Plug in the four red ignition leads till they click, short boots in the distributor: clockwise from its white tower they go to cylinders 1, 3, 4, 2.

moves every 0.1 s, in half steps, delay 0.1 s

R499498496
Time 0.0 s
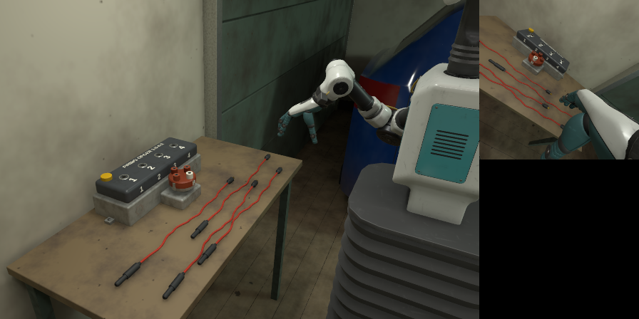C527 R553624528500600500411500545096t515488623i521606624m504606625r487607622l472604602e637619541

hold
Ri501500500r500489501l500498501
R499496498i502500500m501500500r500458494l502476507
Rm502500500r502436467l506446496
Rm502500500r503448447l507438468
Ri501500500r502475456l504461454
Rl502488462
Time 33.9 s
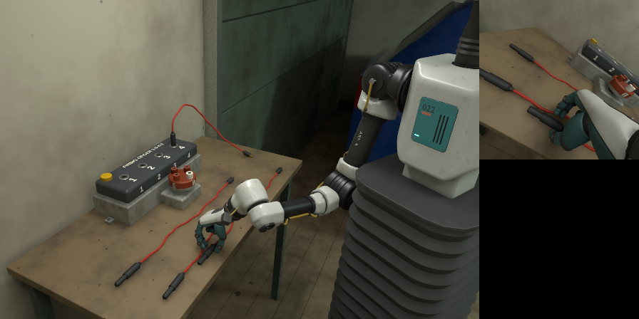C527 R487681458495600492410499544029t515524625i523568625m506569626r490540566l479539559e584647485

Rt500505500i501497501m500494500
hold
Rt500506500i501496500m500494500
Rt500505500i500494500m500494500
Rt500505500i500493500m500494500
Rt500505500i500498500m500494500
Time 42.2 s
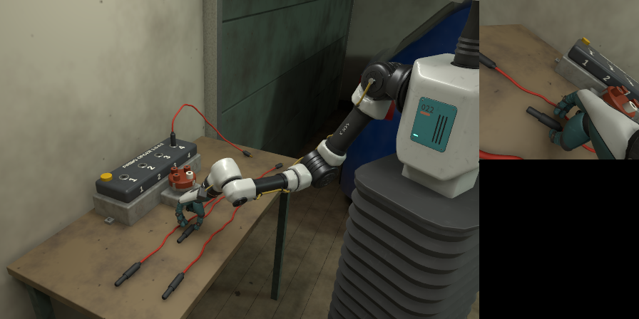C527 R470680480496600491409500542029t515525624i523569626m506569625r490540566l479539560e569641505

R502510499
hold
hold
Rt500505500i500494500m500496501
hold
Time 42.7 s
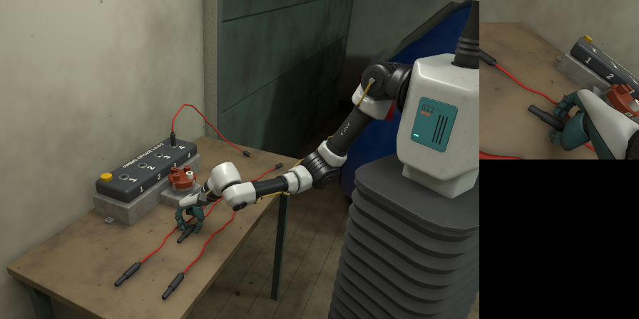C527 R470682480496600491409500542029t515525624i523569626m506569625r490540566l479539560e570641504

Rt500505500i500494500
Rt500504500i500494500m500495500
Rt500504500i500494500m500495500
Rt500504500i500494500m500495500
Rt500499500i500499499m500495500
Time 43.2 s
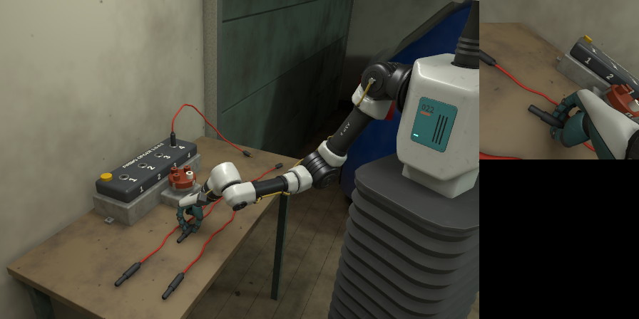C527 R470682480495600492409499542016t515531625i524560626m507562625r490540566l479539560e570641504

Rm500495500
Rt500505499i499495499m500499500
Rt501515496i499491498m499497498r500500498l500500498
Rt502523493i498488497m499494497r500500497
Rt503525491i498487495m499492496l501500497
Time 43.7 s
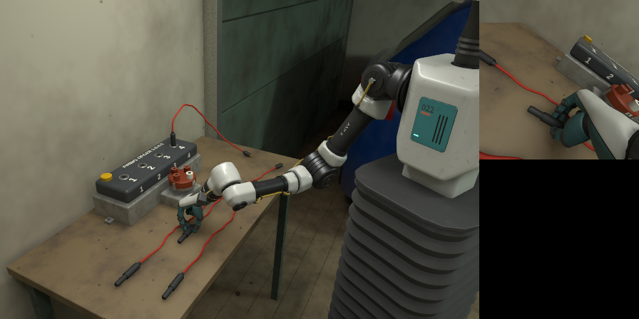C527 R470682480496600491409500542013t515531625i524558626m506560625r490540565l479539559e570641504

Rt503523492r500500497
R502500499m500491496r500500497l501501497
Ri497487495r500500497
Rr500500497l500500498
Rr500500497l500500498
hold
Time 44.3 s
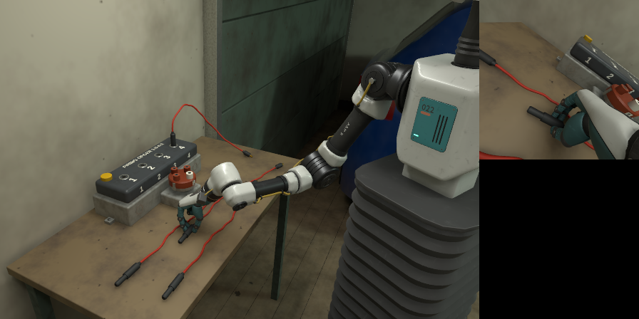C527 R470682480496600491409500542012t515532624i524558626m507559625r490540560l479540555e570641504

R502494499r500501498l500501498
R502484499
R501464502502500499500
R498442505502498499500i497487495r499501499l500501499
R493432511509492496500
